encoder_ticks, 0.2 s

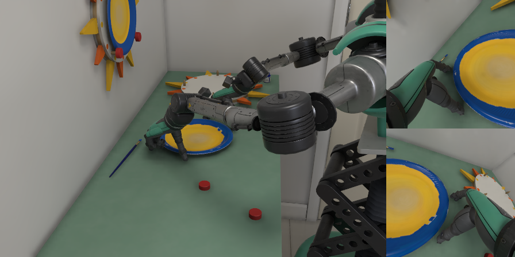R joints 74 16 -80 103 26 -96 98, 504 49 15, 5 12 -99, 95 -31 1, 96, tips 15 -13 123, 24 106 124, 6 107 125, -10 40 66, -22 39 60. L joints 90 73 -93 105 70 -41 34, 558 287 15, -1 -13 -99, -99 15 0, 96, tips 15 12 123, 24 -104 125, 6 -107 125, -9 -40 66, -21 -39 60. Torso joints 192. Base. Camera 18 1131 603, 42 -78 -46, -89 -46 -3
2886,2236,1136,3219,2349,951,3169,96,15,-13,123,24,106,124,6,107,125,-10,40,66,-22,39,60,3067,2876,988,3240,2842,1580,2431,96,15,12,123,24,-104,125,6,-107,125,-9,-40,66,-21,-39,60,192,0,0,2048

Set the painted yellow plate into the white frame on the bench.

2885,2235,1137,3217,2351,952,3168,96,15,-13,123,24,107,124,6,106,125,-10,40,66,-21,39,59,3067,2873,987,3235,2847,1578,2427,96,15,12,124,24,-105,125,6,-106,126,-10,-41,66,-21,-39,60,192,0,0,2048
